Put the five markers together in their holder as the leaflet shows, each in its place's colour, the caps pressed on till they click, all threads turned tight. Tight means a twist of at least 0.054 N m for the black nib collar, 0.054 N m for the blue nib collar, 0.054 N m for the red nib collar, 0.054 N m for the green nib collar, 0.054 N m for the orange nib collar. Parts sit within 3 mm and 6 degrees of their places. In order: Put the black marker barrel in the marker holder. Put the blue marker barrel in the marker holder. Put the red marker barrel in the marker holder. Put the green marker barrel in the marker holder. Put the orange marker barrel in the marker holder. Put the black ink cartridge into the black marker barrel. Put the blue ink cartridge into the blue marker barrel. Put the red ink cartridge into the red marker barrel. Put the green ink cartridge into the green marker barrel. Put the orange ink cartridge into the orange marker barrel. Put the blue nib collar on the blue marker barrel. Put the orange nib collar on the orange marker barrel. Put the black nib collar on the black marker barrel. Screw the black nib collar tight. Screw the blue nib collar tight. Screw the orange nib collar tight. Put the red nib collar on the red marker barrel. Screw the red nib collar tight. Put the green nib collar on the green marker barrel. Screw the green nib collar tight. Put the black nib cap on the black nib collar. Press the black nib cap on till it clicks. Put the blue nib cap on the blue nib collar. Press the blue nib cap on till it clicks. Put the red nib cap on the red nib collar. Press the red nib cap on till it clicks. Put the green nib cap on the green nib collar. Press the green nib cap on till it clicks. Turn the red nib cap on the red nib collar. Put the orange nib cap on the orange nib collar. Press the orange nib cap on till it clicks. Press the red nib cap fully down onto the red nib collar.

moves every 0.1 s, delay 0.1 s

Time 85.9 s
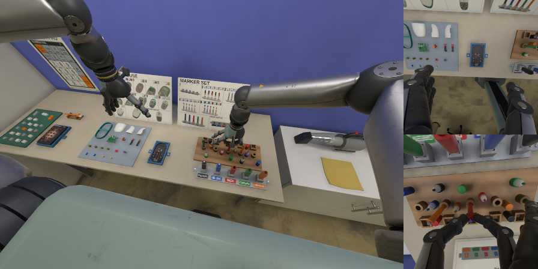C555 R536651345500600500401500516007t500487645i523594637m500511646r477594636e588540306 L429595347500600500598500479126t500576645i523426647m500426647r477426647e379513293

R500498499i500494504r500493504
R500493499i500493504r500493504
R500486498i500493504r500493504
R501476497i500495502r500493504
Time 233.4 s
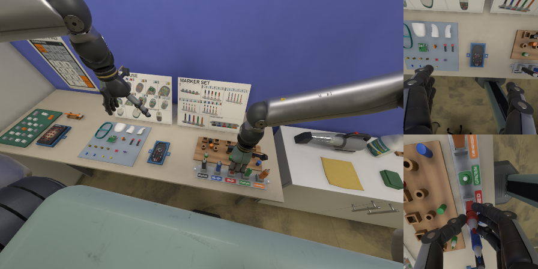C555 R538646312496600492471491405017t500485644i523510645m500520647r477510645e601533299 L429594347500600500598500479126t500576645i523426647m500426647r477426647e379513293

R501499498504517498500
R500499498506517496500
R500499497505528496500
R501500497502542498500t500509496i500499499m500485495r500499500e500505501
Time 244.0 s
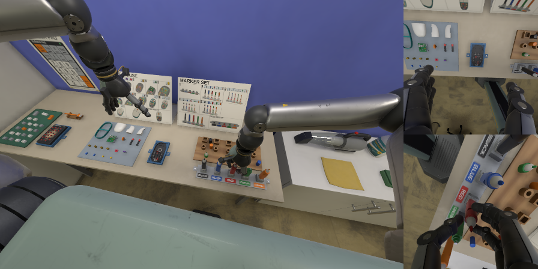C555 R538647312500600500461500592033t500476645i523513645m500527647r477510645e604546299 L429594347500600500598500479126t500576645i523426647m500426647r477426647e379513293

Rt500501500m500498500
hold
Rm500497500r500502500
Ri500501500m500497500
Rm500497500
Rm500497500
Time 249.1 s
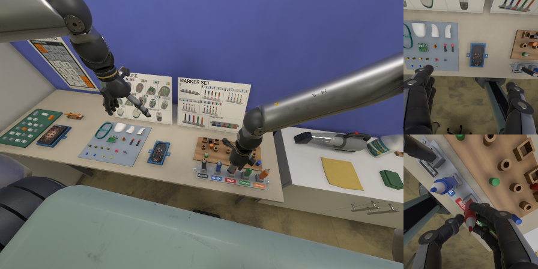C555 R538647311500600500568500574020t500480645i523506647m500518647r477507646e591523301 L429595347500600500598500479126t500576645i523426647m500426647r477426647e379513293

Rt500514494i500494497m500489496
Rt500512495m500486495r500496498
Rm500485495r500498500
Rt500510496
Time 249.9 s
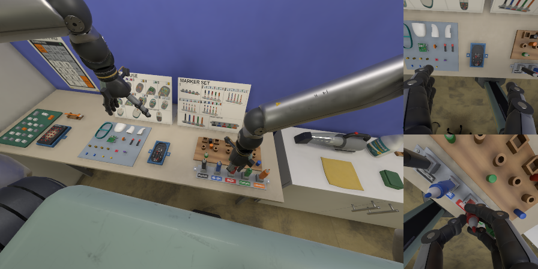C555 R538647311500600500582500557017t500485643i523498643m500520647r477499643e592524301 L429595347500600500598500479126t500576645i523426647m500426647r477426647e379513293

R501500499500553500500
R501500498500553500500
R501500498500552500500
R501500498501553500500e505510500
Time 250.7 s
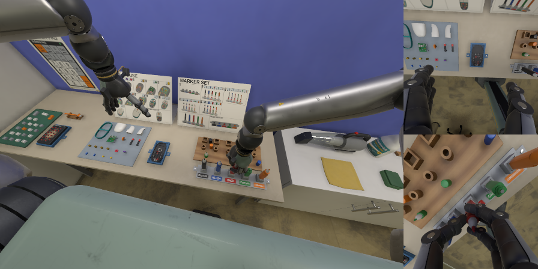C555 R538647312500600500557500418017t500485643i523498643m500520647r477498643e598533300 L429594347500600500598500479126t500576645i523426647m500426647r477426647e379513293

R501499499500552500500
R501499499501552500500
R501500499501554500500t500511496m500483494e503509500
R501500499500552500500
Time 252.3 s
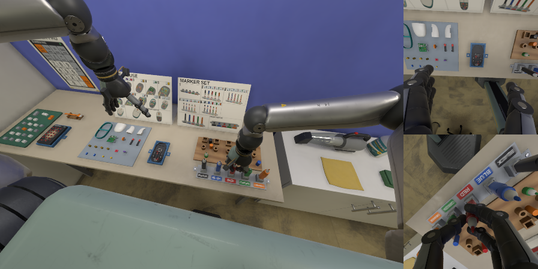C555 R538647311500600499433500574017t500485644i523498643m500519647r477498643e604545299 L429595347500600500598500479126t500576645i523426647m500426647r477426647e379513293

R501500499501519500500
R501499499500518500500
R501499499500517500500
R501500499500511500500
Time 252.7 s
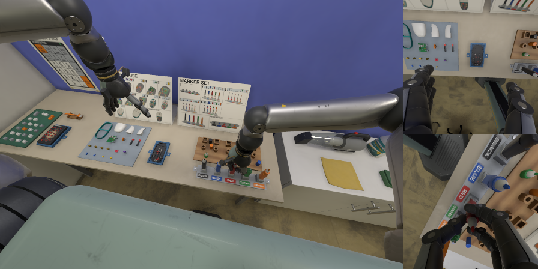C555 R538648312499600500456500590017t500485644i523498643m500520647r477498643e604546299 L429595347500600500598500479126t500576645i523426647m500426647r477426647e379513294

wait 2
Rt500508497i500499500m500486495r500499500
Rt500503499m500495499r500499500
Rt500499500i500501500m500501500r500501500
hold
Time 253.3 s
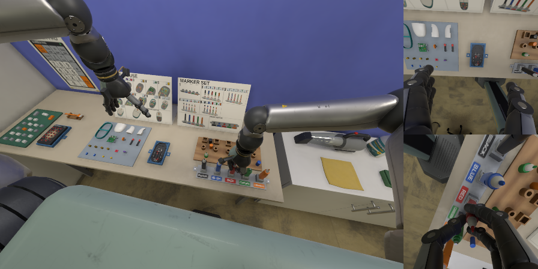C555 R538648312499600500461500592018t500484644i523498643m500520647r477498643e604547299 L429595347500600500598500479126t500576645i523426647m500426647r477426647e379513294

Rt500499500i500502500m500501500r500502500
Ri500502500m500501500r500502500
Rt500497500i500504501m500503500r500504501
Rt500492500i500511502m500506500r500511502
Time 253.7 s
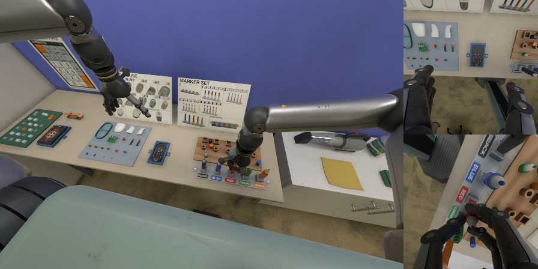C555 R538648312500600500461500592021t500483644i523499643m500522647r477500643e604547299 L429595347500600500598500479126t500576645i523426647m500426647r477426647e379513294

Rt500491500i500516502r500516502
Rt500494500i500517502m500503499r500517502
Rt500498500i500513502m500500499r500513502
Rt500501500m500498499
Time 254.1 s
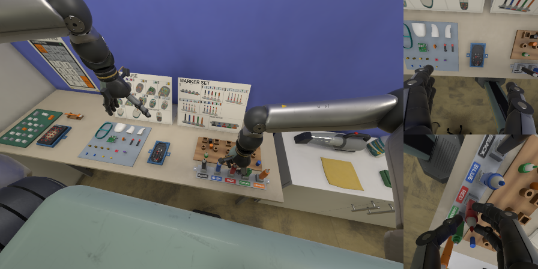C555 R538648311500600500461500592034t500475645i523514645m500527647r477514645e604547299 L429595347500600500598500479126t500576645i523426647m500426647r477426647e379513293

Ri500504501m500497500
Rm500497500
Rm500497500r500501500
hold
hold
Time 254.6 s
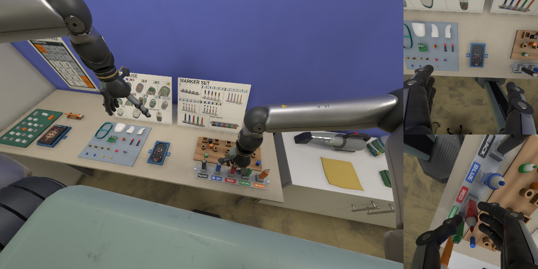C555 R538648311500600500461500592029t500476645i523521647m500523646r477521646e604547299 L429595347500600500598500479126t500576645i523426647m500426647r477426647e379513293

R501492499t500499500i500502500m500501500r500502500e498491500
R500483499500499500500e497479500
R500471499500497500500e497469498
R500465501500494500500e498469496
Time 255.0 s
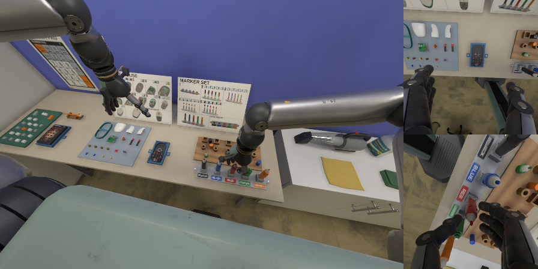C555 R537643311500600500460500592030t500475645i523523647m500523646r477523646e604542299 L429594347500600500598500479126t500576645i523426647m500426647r477426647e379513293

R499471513500488500500
R498483527500481500500e494492502
R496498535499475500500e487502508
R494510536499470500500
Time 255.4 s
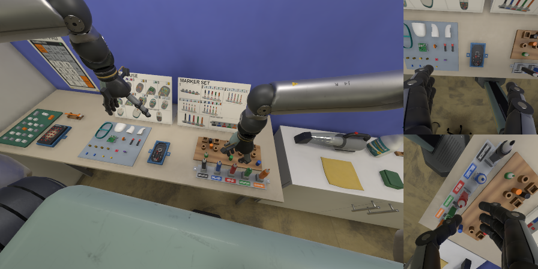C555 R536633322500600500437500578031t500475645i523523647m500524646r477523646e601533299 L429594347500600500598500479126t500576645i523426647m500426647r477426647e379513294

R490516533500467500500
R486516527501467500500
R482515521501467500500
R479515517501467500500e470503512
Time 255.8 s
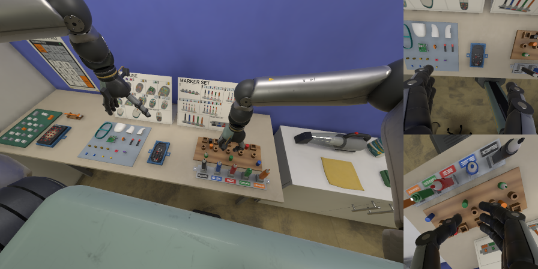C555 R531639333500600499410500544031t500475645i523523647m500524646r477523646e593536303 L429594347500600500598500479126t500576645i523426647m500426647r477426647e379513293

R474515512501467500500e468502511
R470516507500467500500e464506511
R466516502500467500500e462508510
R464516498500468501500e461507508
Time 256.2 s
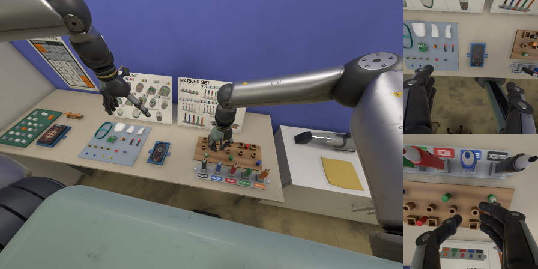C555 R519647338501600499400500495031t500475645i523523647m500524646r477523646e579537308 L429594347500600500598500479126t500576645i523426647m500426647r477426647e379513293

R469516496501473501500
R475516496501479500500
R485514497501487500500
R493510498500494501500
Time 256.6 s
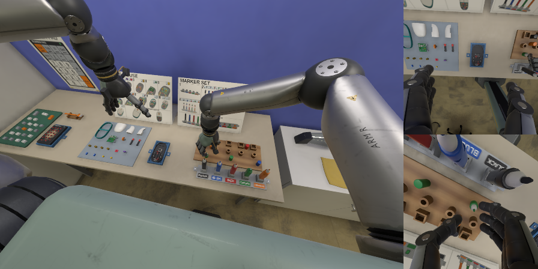C555 R506654337501600500409500459031t500475645i523523647m500524646r477523646e565541311 L429594347500600500598500479126t500576645i523426647m500426647r477426647e380513293

R499505499
hold
hold
hold
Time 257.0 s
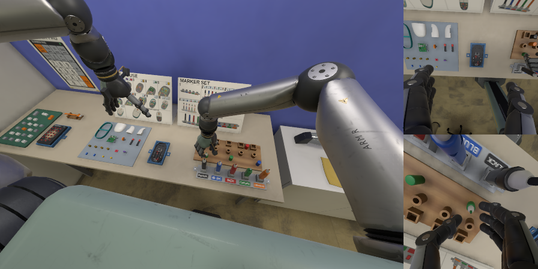C555 R505656337500600500410500457031t500475645i523523647m500524646r477523646e563543311 L429594347500600500598500479126t500576645i523426647m500426647r477426647e380513293

R501504499
R502510500
R503516500
R502520500501500500500
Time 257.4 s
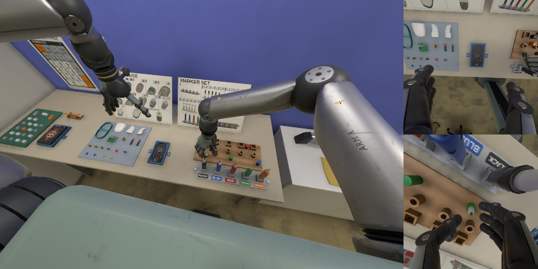C555 R506660337500600499410500457031t500475645i523523647m500524646r477523646e562546311 L429594347500600500598500479126t500576645i523426647m500426647r477426647e380513293

R501521499
R501518498
R501513498
R501508499
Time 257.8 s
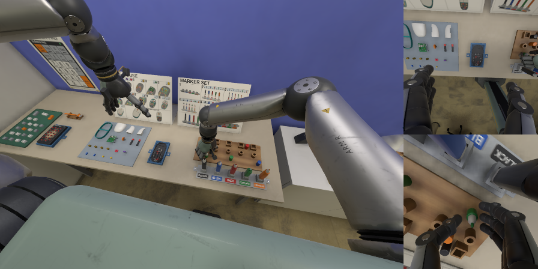C555 R506668337500600500410500457031t500475645i523523647m500524646r477523646e561551311 L429595347500600500598500479126t500576645i523426647m500426647r477426647e380513293

hold
R501501499
Rt500501500i500498500m500499500r500499500
Rt500505500i500495500m500495500r500495500
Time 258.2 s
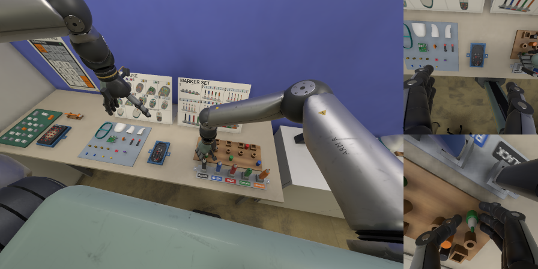C555 R506670337500600500410500457031t500475645i523523647m500524646r477523646e561552311 L429594347500600500598500479126t500576645i523426647m500426647r477426647e380513293

Rm500492500
Ri500495500m500496500r500495500
Rt500504500i500495500m500495500r500495500
Rt500504500i500495500m500496500r500495500
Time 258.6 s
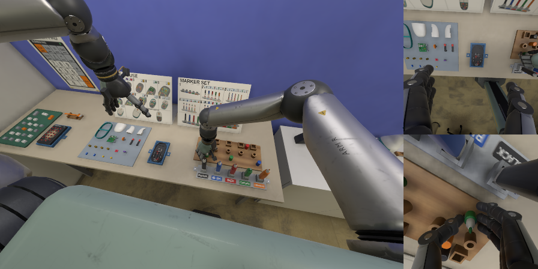C555 R506670337500600500410500457021t500479645i523518647m500518647r477518646e561552311 L429594347500600500598500479126t500576645i523426647m500426647r477426647e380513293

Rt500502500i500499500m500499500r500500499
Rt500505498i500499499m500497499r500499499
Rt500509497i500498499m500495498r500498499
Rt500509496i500497498r500497499
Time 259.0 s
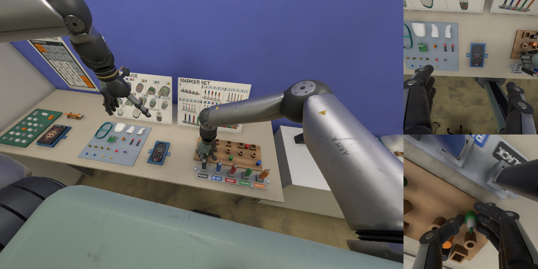C555 R506670337500600500410500457019t500481645i523515646m500518647r477516646e561552311 L429594347500600500598500479126t500576645i523426647m500426647r477426647e380513293

Rt500509497i500496499m500492497r500496499
Rm500490497
hold
Rm500489497
Rr500499500
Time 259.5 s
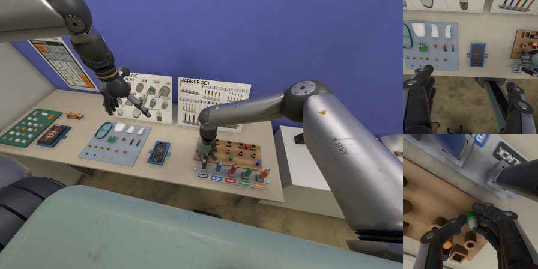C555 R506670337500600500410500457018t500484644i523511645m500519647r477512645e561552311 L429594347500600500598500479126t500576645i523426647m500426647r477426647e380513293

R500498499
R501492499
R503485498500499499500e500488501
R510477497500497499500e508479500
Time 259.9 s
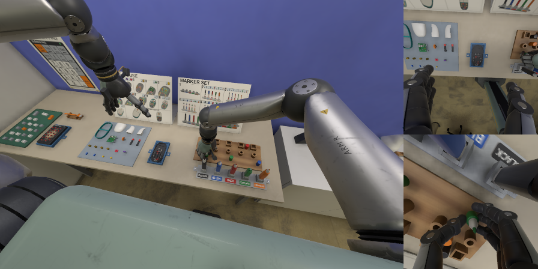C555 R506668337500600500410500457018t500484644i523511645m500519647r477511645e561552311 L429595347500600500598500479126t500576645i523426647m500426647r477426647e380513293

R518472495500493500500e517474498
R531473493499488500500i500499500m500488496
R542477490499484500500
R547479490500483500500
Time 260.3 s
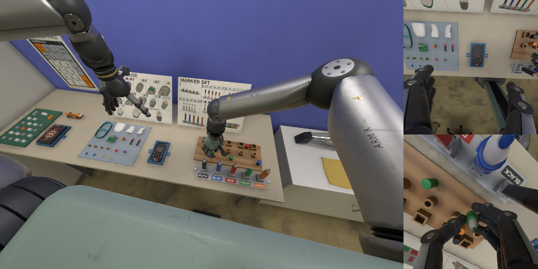C555 R516656336501600500417501445018t500484644i523510645m500519647r477511645e569540310 L429594347500600500598500479126t500576645i523426647m500426647r477426647e380513293

R548479491500483500500
R546480491499483500500e535475485
R546480489499482500500e537482483
R542479482499482500500e541487480
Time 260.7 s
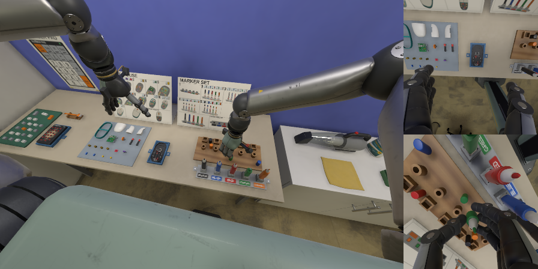C555 R536648332500600500434500425018t500484644i523510645m500519647r477511645e585530305 L429594347500600500598500479126t500576645i523426647m500426647r477426647e379513293

R538480474500482500500
R530481464500483500500e537490476
R523484459499484500500e534497477
R517491462499487500500
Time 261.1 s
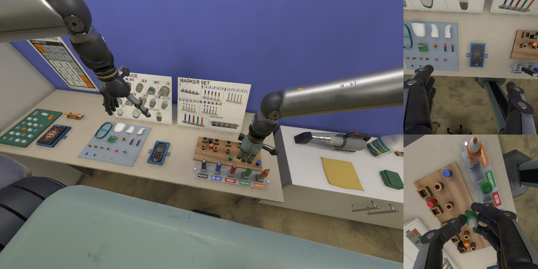C555 R550640320500600500455500410018t500484644i523510645m500519647r477511645e603524295 L429594347500600500598500479126t500576645i523426647m500426647r477426647e379513293

R512498470500490500500
R507504481500494499500
R503507491t500506499m500487496
R501505497
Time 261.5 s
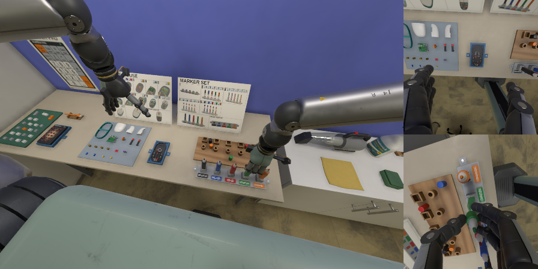C555 R555640310500600500467500405018t500484644i523510645m500519647r477511645e612524289 L429594347500600500598500479126t500576645i523426647m500426647r477426647e379513294

R501501499499500500500
hold
Rt500508497i500499500r500499500
hold
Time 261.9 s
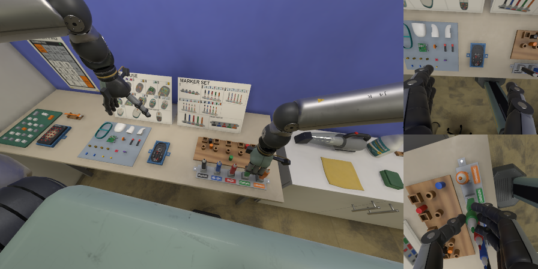C555 R555641309501600499468499405018t500483645i523510645m500518647r477511645e612525289 L429594347500600500598500479126t500576645i523426647m500426647r477426647e379513293

R501501499498500501500
R501502499496500503500e506510498
R501503499496500502500e507514499
R502505499
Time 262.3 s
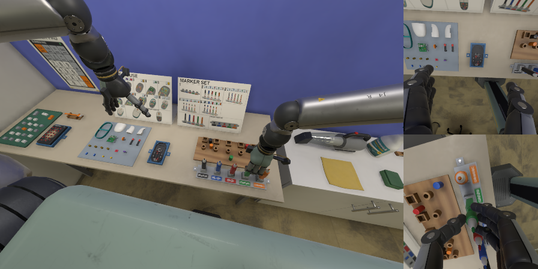C555 R555641309498600495468495406017t500483645i523509645m500519647r477510645e613526289 L429594347500600500598500479126t500576645i523426647m500426647r477426647e379513294

R501505499m500487495r500499500
R500505498
R500504498
R501504499
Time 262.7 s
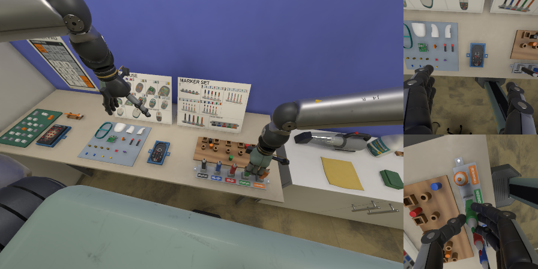C555 R555643309498600494468494406017t500483645i523509645m500518647r477509645e614529289 L429594347500600500598500479126t500576645i523426647m500426647r477426647e379513293

R501505499
R501505499
R500505499
R500504499
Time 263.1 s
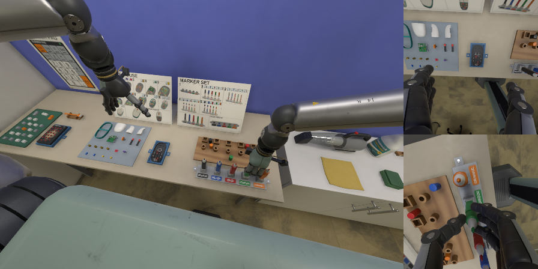C555 R556646309498600495468494406017t500483645i523509645m500518647r477509645e613531290 L429594347500600500598500479126t500576645i523426647m500426647r477426647e379513293

hold
R501499499
hold
hold
hold
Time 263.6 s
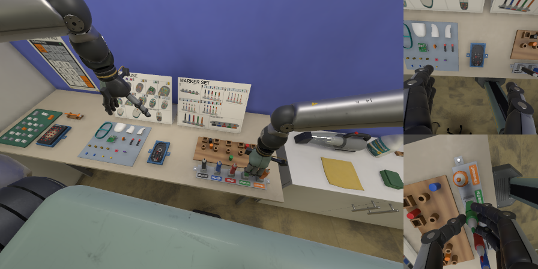C555 R556646309498600495468494406017t500484644i523509645m500519647r477509645e613531290 L429594347500600500598500479126t500576645i523426647m500426647r477426647e379513294

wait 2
R500500498503506499500t500508497i500499500m500486495
R500499497506514498500t500509497m500485495r500499500
R501499498504530498500
R501500498502546499500
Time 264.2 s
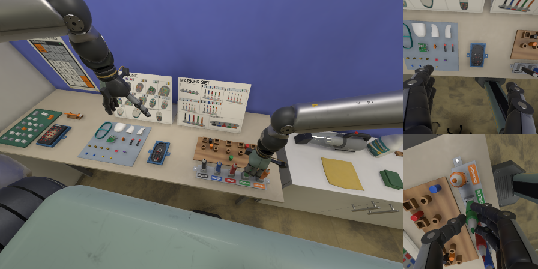C555 R555646309499600499459499409017t500483645i523508645m500518647r477509645e614532290 L429594347500600500598500479126t500576645i523426647m500426647r477426647e379513293

R501500498501553500500e503507499
R501500498500554500500
R501500498500555500500
R501500498501555500500e503507499
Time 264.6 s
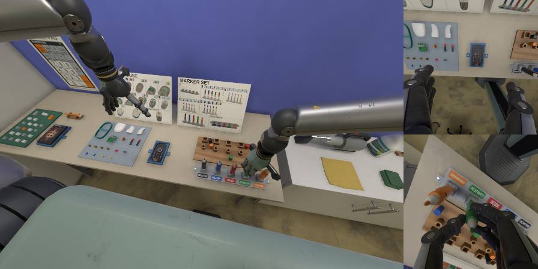C555 R555646309500600500408500461017t500483645i523508645m500518647r477508645e615535289 L429594347500600500598500479126t500576645i523426647m500426647r477426647e379513294

R501500498501554500500
R500500498500553500500
R500500498500554500500e501507500
R500500499500555500500
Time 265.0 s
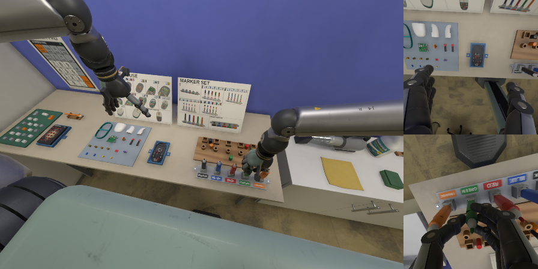C555 R555646308500600500413500549017t500483645i523508645m500518647r477508645e617539288 L429594347500600500598500479126t500576645i523426647m500426647r477426647e379513294

R500500499500555500500
R500500498500550500500t500508498i500499500m500489497e501506500
R501500498500533500500t500503499i500499500m500496499
Rt500499500i500501500m500501500
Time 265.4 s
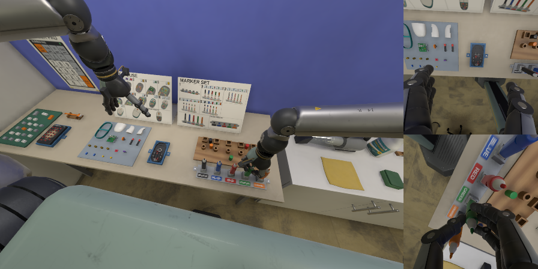C555 R555646308500600500464500593017t500483645i523508645m500518647r477508645e618541288 L429594347500600500598500479126t500576645i523426647m500426647r477426647e379513293

R500500499500502500500r500501500
R500500499t500499500i500502500r500502500
Rt500499500i500502500m500501500
Rt500497500i500504500m500503500r500504500
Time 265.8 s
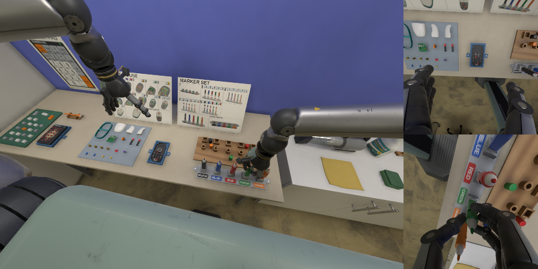C555 R555646308500600500474500597021t500482645i523509645m500520647r477509645e618541288 L429594347500600500598500479126t500576645i523426647m500426647r477426647e379513294

Rt500493500i500509501m500506500r500509501
Rt500495499i500510501m500504499r500510501
Ri500509501m500501499r500508501
Rt500499500m500498500r500505501
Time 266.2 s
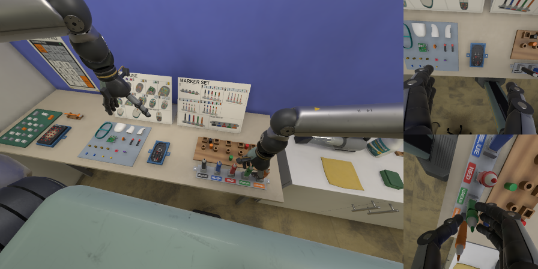C555 R555646308500600500474500597030t500477645i523518646m500525647r477518645e618541288 L429594347500600500598500479126t500576645i523426647m500426647r477426647e379513293

Ri500503501m500497500
R501500499500496500500m500498500
R501500499500478500500
R501499499500458500500
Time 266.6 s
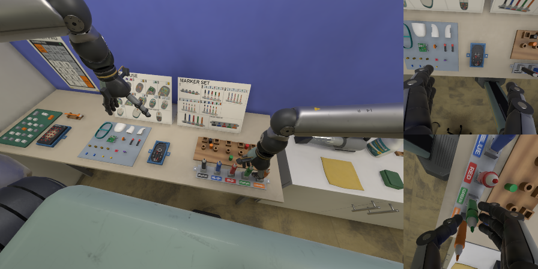C555 R555647308500600500461500592029t500476645i523522647m500522647r477521646e618541288 L429594347500600500598500479126t500576645i523426647m500426647r477426647e379513293

R501499499500449500500e496492502
R501499499500447500500
R501499500500446500500
R501499499500446500500e496493502
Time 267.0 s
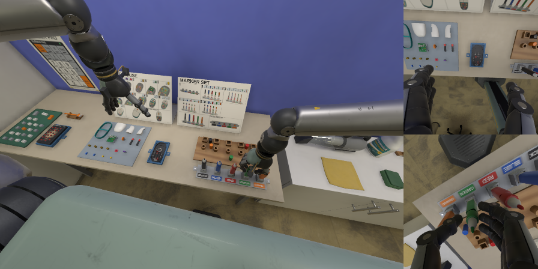C555 R555646308500600500412500547029t500476645i523522647m500522647r477521646e617538289 L429594347500600500598500479126t500576645i523426647m500426647r477426647e379513293

R501499500500447500500
R501500500500447500500
R500500500500446500500e496493502
R500499500500446500500
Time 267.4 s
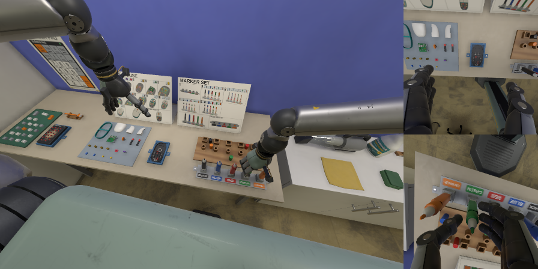C555 R555646309500600500404500470029t500476645i523522647m500522647r477521646e616536289 L429594347500600500598500479126t500576645i523426647m500426647r477426647e379513293

R500499499500446500500e495491502
R500499499500447500500
R500499499500448500500e499500501
R501500499499447500500e502505500
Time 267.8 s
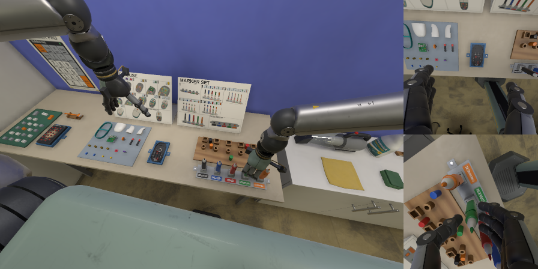C555 R555646309500600500464500407029t500476645i523522647m500522647r477521646e614533290 L429594347500600500598500479126t500576645i523426647m500426647r477426647e379513293

R501500499499447500500
R500499499500447500500
R499499499500447500500
R499500498500446500500e502504500
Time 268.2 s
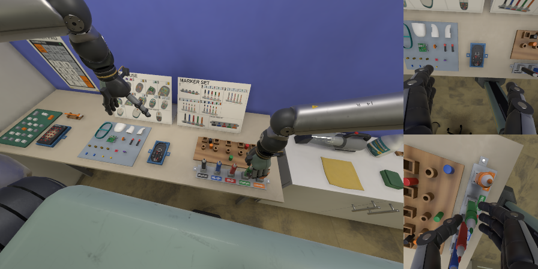C555 R555646309500600500532500405029t500476645i523522647m500522647r477521646e614533290 L429594347500600500598500479126t500576645i523426647m500426647r477426647e379513293

R500500498500447500500
R501500498500446500500
R501499499500446500500
R501499499500447500500e502503499
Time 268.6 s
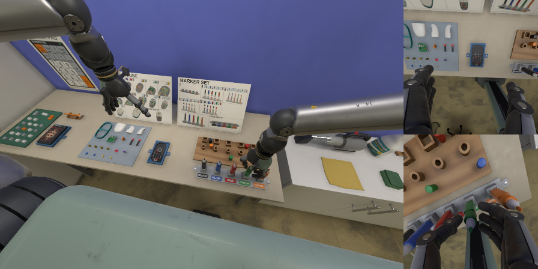C555 R555646309500600500590500457029t500476645i523522647m500522647r477521646e614533290 L429594347500600500598500479126t500576645i523426647m500426647r477426647e379513293

R500499498500448500500
R501500498499448500500
R501499499500447500500
R501499499500450500500
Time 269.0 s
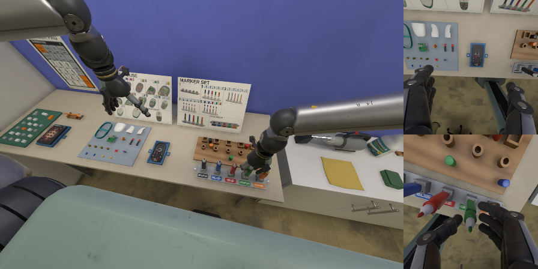C555 R555646309500600500594500533029t500476645i523522647m500522647r477521646e614532290 L429594347500600500598500479126t500576645i523426647m500426647r477426647e379513293

R500499499500468500500
hold
hold
R501500499500500500500t500502500i500498500m500498500r500499500
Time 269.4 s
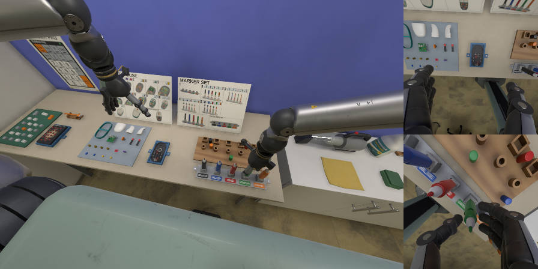C555 R555646309500600500575500566029t500476645i523522647m500522647r477521646e613531290 L429594347500600500598500479126t500576645i523426647m500426647r477426647e379513293

Rt500505500i500495500m500495500r500496500
Rt500505500i500495500m500495500
Rt500505500i500495500m500495500r500496500
Rt500505500i500495500m500495500r500496500
Rt500500499i500495500m500500499r500496501
